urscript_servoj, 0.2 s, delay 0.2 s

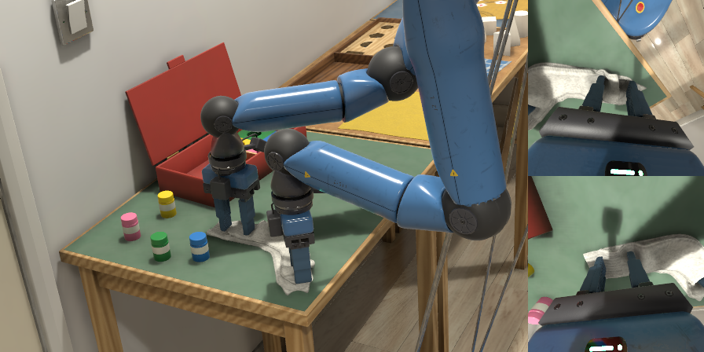R joints -38 31 60 0 -91 -54, 501 113 17, -1 0 -100, -100 -4 1, 40. L joints -4 -19 120 0 -102 40, 316 199 16, -1 -1 -100, -59 80 0, 41. Torso joints 683. Base. Camera -354 1289 853, 49 -74 -45, -86 -50 -11
servoj([-0.6592, 0.5326, 1.0509, 0.0081, -1.5856, -0.9465]) # right
rq_move(146) # right
servoj([-0.0648, -0.3250, 2.1011, 0.0055, -1.7813, 0.7014]) # left
rq_move(145) # left
set_torso([0.683])
set_base([0.000, 0.000, 0.0000])

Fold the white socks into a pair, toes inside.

servoj([-0.6493, 0.5508, 1.0923, 0.0075, -1.6445, -0.9558]) # right
servoj([-0.0388, -0.3425, 2.1190, 0.0019, -1.7817, 0.6747]) # left
rq_move(153) # left
